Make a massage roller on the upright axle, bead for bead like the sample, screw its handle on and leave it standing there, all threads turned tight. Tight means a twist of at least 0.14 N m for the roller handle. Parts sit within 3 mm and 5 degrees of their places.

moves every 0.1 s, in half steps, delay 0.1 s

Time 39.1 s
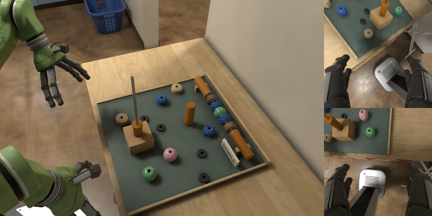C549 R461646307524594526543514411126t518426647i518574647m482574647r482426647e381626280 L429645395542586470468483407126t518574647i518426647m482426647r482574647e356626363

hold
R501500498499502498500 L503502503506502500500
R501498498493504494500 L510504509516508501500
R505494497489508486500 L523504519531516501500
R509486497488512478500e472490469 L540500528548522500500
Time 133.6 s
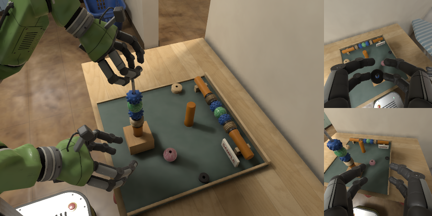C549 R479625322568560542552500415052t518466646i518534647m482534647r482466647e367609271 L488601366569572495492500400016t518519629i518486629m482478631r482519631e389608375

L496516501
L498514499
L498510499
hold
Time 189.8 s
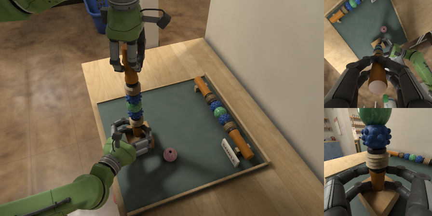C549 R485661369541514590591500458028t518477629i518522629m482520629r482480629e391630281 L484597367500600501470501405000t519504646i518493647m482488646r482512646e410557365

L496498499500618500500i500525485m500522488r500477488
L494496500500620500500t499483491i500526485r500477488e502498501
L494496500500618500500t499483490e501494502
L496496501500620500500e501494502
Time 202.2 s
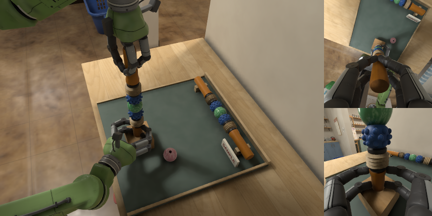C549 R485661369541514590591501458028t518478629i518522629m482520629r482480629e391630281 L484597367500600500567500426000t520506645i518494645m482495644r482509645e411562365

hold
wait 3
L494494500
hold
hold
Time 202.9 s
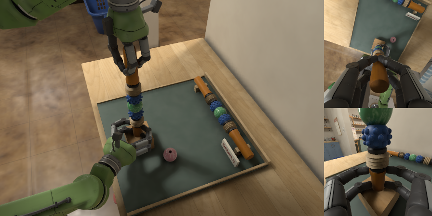C549 R485661369541514590591501458028t518478629i518522629m482520629r482480629e391630281 L484597367500600500564500423000t520506645i518494645m482495644r482509645e411562366

hold
Lt499486492i500522487m500519489r500478488
Lt499498497i500508495m500506496r500491495
Lt499511500i500491500m500489501r500507500
Lt499515501i500485501m500483502r500513501
L496494499500498500500t499516502i500483501m500482502r500514501
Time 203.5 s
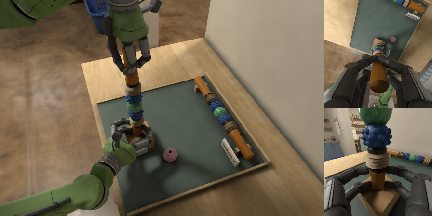C549 R484661369541514590591500458028t518478629i518522629m482520629r482480629e391630281 L484597367500600500564500423004t520511645i518491645m482492645r482511645e411562366

Rm500490496 L496498499500496500500t499510501i500486501m500486501
L496500501500486500500t499503501i500495501m500495501r500504501
L496500501500472500500t499499500i500500501m500500501r500500501
L494500500500440500500t500498500m500502500r500499500
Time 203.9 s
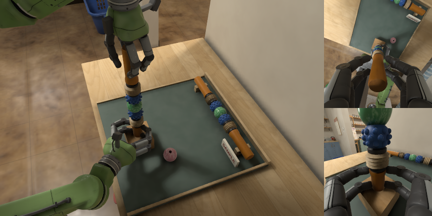C549 R484661369541514590591500458028t518478629i518522629m482520629r482480629e391629281 L484597367500600500569500428031t518523647i518476647m482476647r482523647e411561366

L494500500500410500500i500502500
L496498501501392498500
L496496501501388498500m500501500
L496498499500390500500e498488499
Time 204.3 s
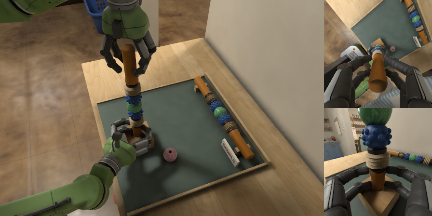C549 R484661369541514590591500458028t518478629i518522629m482520629r482480629e391630281 L484597367500600501598500482028t519522646i518478647m482478646r482522646e410558366

L496498499500390500500e502496501
L496498499500390500500e504502501
L496498501501388498500
L496500501500388500500e502500501
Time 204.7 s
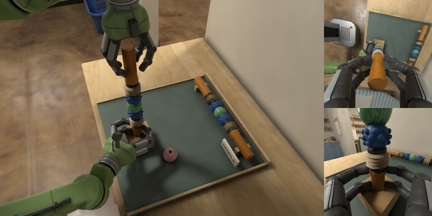C549 R484661369541514590591500458028t518478629i518522629m482520629r482480629e391630281 L484597367500600500582500557028t519522646i518478647m482479647r482522646e409556365

L496498501500388500500e504500501
L496498501500388500500e504500501
L496498499501388498500e502498501
L496500499501390498500e504502501
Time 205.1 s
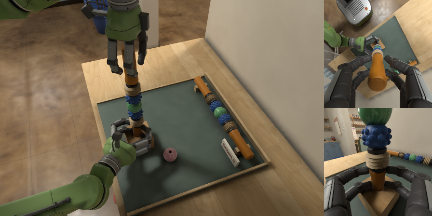C549 R484661369541514590591500458028t518478629i518522629m482520629r482480629e391630281 L484597367500600501527499596028t519522646i518478647m482479647r482522646e409556365

L496498501498390499500e504502501
L496498501498388499500e505502504
L496498501500388500500e504500501
L496498499500388500500e502498501
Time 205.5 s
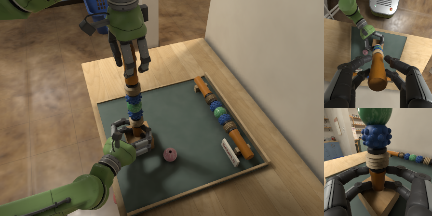C549 R484661369541514590591500458028t518478629i518522629m482520629r482480629e391630281 L484597367500600500443500582028t519522646i518478647m482479647r482522646e409556366

L496498501501390498500e502498501
L496498501501388498500e504502501
L496498501500388500500e504502501
L496498499498388499500e504498501
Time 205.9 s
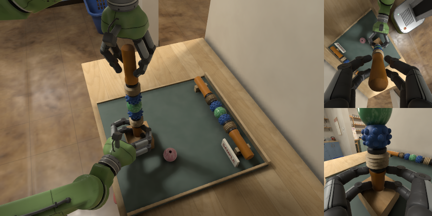C549 R484661369541514590591500458028t518478629i518522629m482520629r482480629e391630281 L483597367500600501402500517028t519522646i518478647m482479647r482522646e409556365

L496498501500390500500e502498501
L496500501501390498500e502500501
L496498499501388498500e504502501
L496498499500388500500e504504501
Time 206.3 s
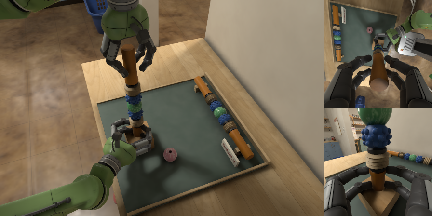C549 R484661369541514590591500458028t518478629i518522629m482520629r482480629e391630281 L484597367500600500418500443028t519522646i518478647m482479647r482522646e409556365

L496496501500388500500e504502501
L496498501501388498500
L496498501501394498500e499494502
L496500499500416500500
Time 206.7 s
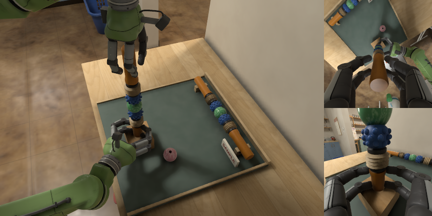C549 R484661369541514590591500458028t518478629i518522629m482520629r482480629e391630281 L484597367500600501483501402028t519522646i518478647m482479647r482522646e409555365

L496500501500446500500e504498501
L496498501501474498500
L496496501501490498500
hold
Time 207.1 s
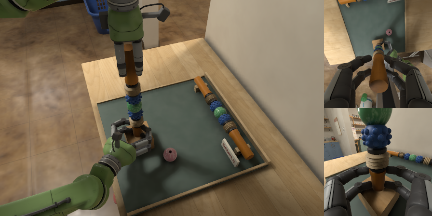C549 R484661369541514590591500458028t518478629i518522629m482520629r482480629e391631281 L484597367500600501517501401028t519522646i518478647m482479647r482522646e408555365

hold
Rt500507497m500489495r500512494
hold
L496500499
L496502499
hold
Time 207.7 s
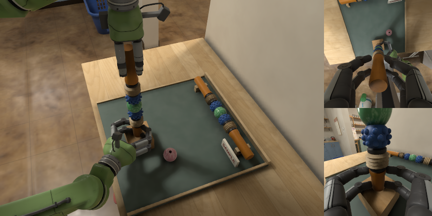C549 R484661369541514590591500458028t518478629i518522629m482520629r482480629e391631281 L484597367500600501517501401028t519522646i518478647m482479647r482522646e408555365

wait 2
Lt500495500i500506500m500505500r500496500
L496498501500502500500
Lt500495500i500506500m500505500r500496500
Lt500495500i500506500m500505500r500495500
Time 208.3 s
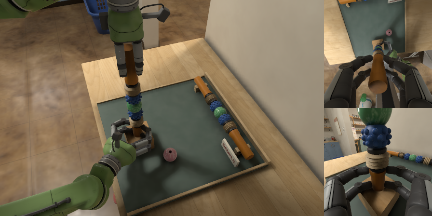C549 R484661369541514590591500458028t518478629i518522629m482520629r482480629e391631281 L484597367500600501516501401020t519518646i518482647m482482647r482520646e408555365

L496498501500502500500t500495500i500506500m500505500
Lt500495500i500506500m500505500r500496500
Lt500495500i500506500m500505500r500495500
L496498501498502499500t500495500i500506500m500505500
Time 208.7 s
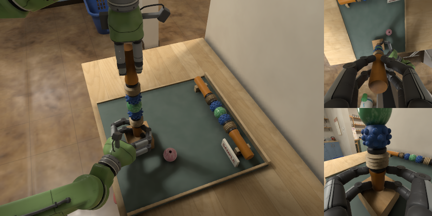C549 R484661369541514590591500458028t518478629i518522629m482520629r482480629e391631281 L484597367500600501515501401008t519512646i518488647m482487647r482515646e409555365

L496498501498506499500t499500500i500506500m500501500r500498500
L496498501500510500500t500494497i500511495m500511495r500491496
L496500499500524500500t500487493i500520488m500520489r500480490
L496498499500544500500t500481490i500526484m500527485r500472485
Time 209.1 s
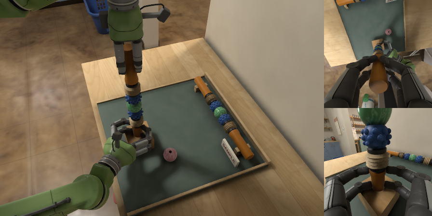C549 R484661369541514590591500458028t518478629i518522629m482520629r482480629e391631281 L484597367500600500513500401003t518511647i518492648m482489647r482514647e409555366

Re504496501 L496496499500574500500r500474486e510520501
L496496501500602500500i500523486
L496496501500614500500t499486493i500521488m500521489r500478489e508514500
L496496501500618500500t499484492i500524486m500522487r500475487e504502501
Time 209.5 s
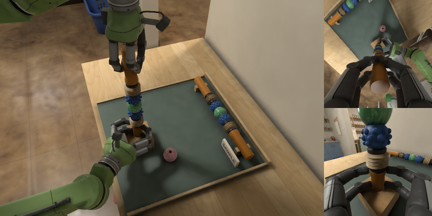C549 R485660369541514590591500458028t518478629i518522629m482520629r482480629e391630281 L484597367500600500474500403000t520506645i518496645m482494645r482510645e410558366

L496496499500618500500e502496501
L494496498500618500500m500522487
L494496500500618500500e504500501
L496496501500618500500m500523487e504496501
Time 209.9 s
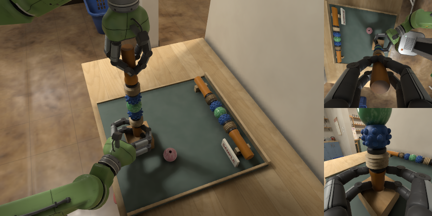C549 R484660369541514590591500458028t518478629i518522629m482520629r482480629e391630281 L484597367500600500407500463000t520506645i518495645m482495645r482510645e410559365

L496496501500618500500e504494501
L496496501500618500500e504498501
L496496501502616501500e504498501
L496496501502616501500e504496499
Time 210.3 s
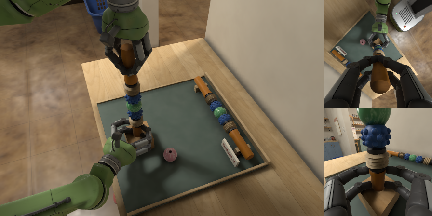C549 R484661369541514590591500458028t518477629i518522629m482520629r482480629e391630281 L484598367500600500410500544000t520506645i518495645m482495645r482510645e410559366

L496496499500618500500
L496496499500620500500e504500501
L496496501500618500500i500525485e502496501
L494496500502618501500e502496501
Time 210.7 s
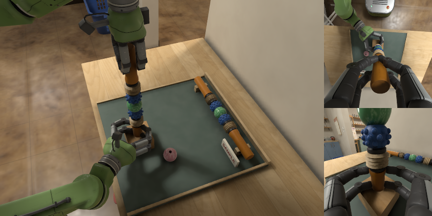C549 R485661369541514590591500458028t518477629i518522629m482520629r482480629e391630281 L484598367500600500472500596000t520506645i518495645m482496645r482510645e410560366

L496496501500618500500e504500501
L496496499500618500500e504498501
L496496501500618500500e504496501
L494496500502618501500e502498501
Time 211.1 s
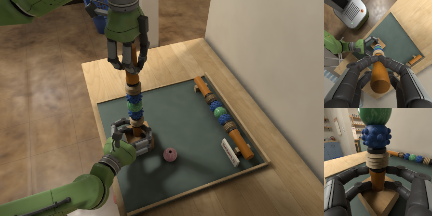C549 R485661369541514590591500458028t518477629i518522629m482520629r482480629e391629281 L484598367500600500551500586000t520506645i518495645m482496645r482510645e410559366

L496496501500618500500e506500502
L496496499500618500500r500475487e504498501
L496496501500618500500e504500501
L494496498500618500500e504502499
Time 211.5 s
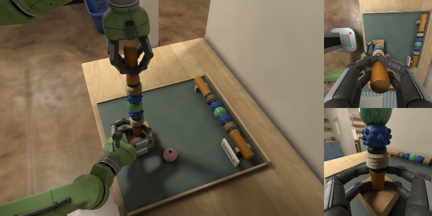C549 R485661369541514590591501458028t518478629i518522629m482520629r482480629e391629281 L484598367500600500598500520000t520506645i518495646m482496645r482510645e410559366

L496496501500618500500
L496496499500614500500e508508500
L496496501501586498500
L496496501501556498500
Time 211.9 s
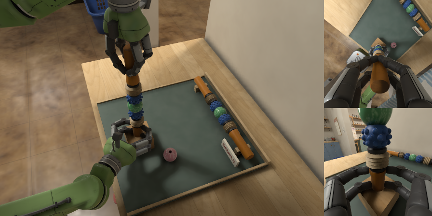C549 R485661369541514590591501458028t518478629i518522629m482520629r482480629e391630281 L484598367500600500581500442000t520506645i518495645m482496645r482510645e410561366

L496496501500528500500
Lt498487493i500522488m500519489r500478489
Lt498489495i500518491m500515492r500482492
hold
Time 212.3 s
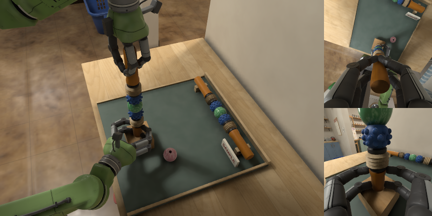C549 R485661369541514590591501458028t518478629i518522629m482520629r482480629e391630281 L484598367500600500563500423000t520506645i518495646m482495645r482510645e411562366

hold
hold
L494496500
Li500519490
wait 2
L496494499t499491495i500516492m500513493r500484493
Lt499501499i500503497m500502498r500495497
Lt499512501i500489500m500488501r500507500
L496496501500498500500t499515501i500484501m500484501r500512501
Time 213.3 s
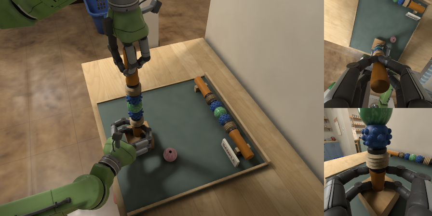C549 R485661369541514590591501458028t518478629i518522629m482520629r482480629e391630281 L484598367500600500564500423000t520506645i518494646m482495645r482510646e411561366

Lt498516501i500483501m500483501r500513501
L494498500500496500500t499508501i500487501m500486501r500509501
L494500500500486500500t499502500i500496500m500496500r500503500
L496498501500472500500t500499500
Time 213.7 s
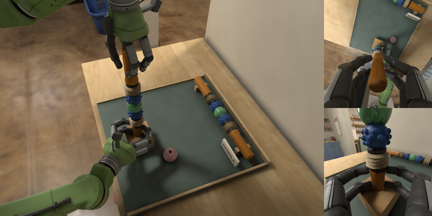C549 R484661369541514590591500458028t518478629i518522629m482520629r482480629e391630281 L484597367500600500565500424029t518523646i518478647m482478646r482522646e411561366

L496498501501440498500i500502500m500503500r500499500
L496498499501408498500
L494500498500390500500
L496498499500388500500
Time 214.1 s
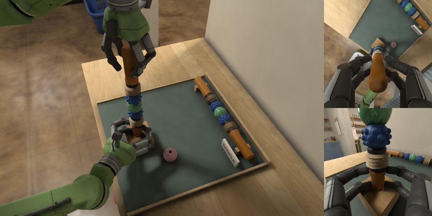C549 R484661369541514590591500458028t518478629i518522629m482520629r482480629e391630281 L484597367500600500589500455028t518522646i518478647m482478646r482522646e410559366

L496498501500390500500e499490502
L496498501501390498500e504500501
L496500501500388500500e504502501
L496498499500388500500e504498501
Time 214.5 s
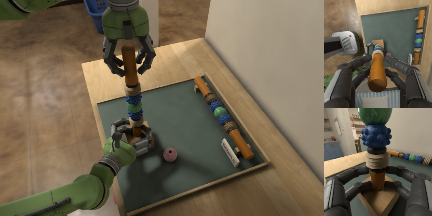C549 R484661369541514590591500458028t518478629i518522629m482520629r482480629e391630281 L484597367500600500598500522028t518522646i518478647m482479646r482522646e409556365

L496498501500388500500e504502501
L496498501501388498500e502502501
L496498501501388498500e502502501
L496498499500388500500e504498501
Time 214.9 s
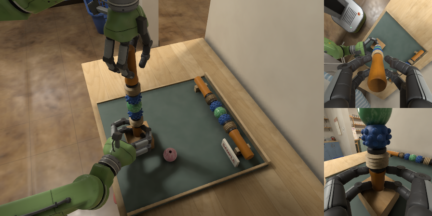C549 R484661369541514590591500458028t518478629i518522629m482520629r482480629e391630281 L484597367500600501544499590028t518522646i518478647m482479646r482522646e409556365

L496498499498388499500e504498501
L496498499498388499500e501498502
L496498501500388500500e502502501
L496498501500388500500e504502501
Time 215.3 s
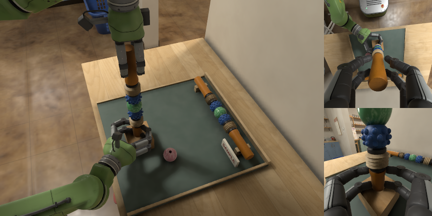C549 R484661369541514590591500458028t518478629i518522629m482520629r482480629e391630281 L484597367500600500468500595028t518522646i518478647m482479646r482522646e409556366

L496498501501388498500e502500501
L496498501501388498500e502500501
L496498499500388500500e504500501
L496498499500388500500e504500501
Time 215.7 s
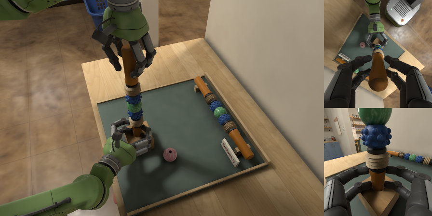C549 R484661369541514590591500458028t518478629i518522629m482520629r482480629e391630281 L484597367500600501410500544028t518522646i518478647m482479646r482522646e409556365

L496498501500388500500e504502501
L494498500501388498500e501502502
L496498501501388498500e501498502
L496498501501388498500e502498501
